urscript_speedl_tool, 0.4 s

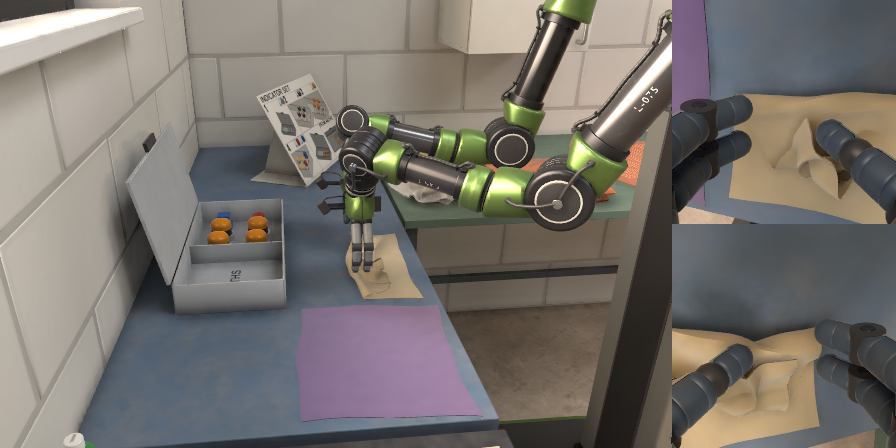R 34 546 1222, -2 98 21, -7 -21 98, 36, tips 0 -27 145, 12 26 147, -12 26 147. L 43 534 1016, 0 98 -21, -8 20 98, 37, tips 0 28 146, 12 -26 146, -12 -26 146. Base. Camera 594, 0 41 91, 100 1 0

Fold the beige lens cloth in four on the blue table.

speedl(in_tool([-0.011, -0.007, 0.037, 0.00, 0.00, 0.00]), a=5) # right
rq_move(181) # right
set_thumb([0.000, 0.000, 0.000]) # right
set_index([0.000, 0.000, 0.000]) # right
set_middle([0.000, 0.000, 0.000]) # right
speedl(in_tool([-0.010, 0.007, 0.054, 0.00, 0.00, 0.00]), a=5) # left
rq_move(181) # left
set_thumb([0.000, 0.000, 0.000]) # left
set_index([0.000, 0.000, 0.000]) # left
set_middle([0.000, 0.000, 0.000]) # left
set_base([0.000, 0.000, 0.000])
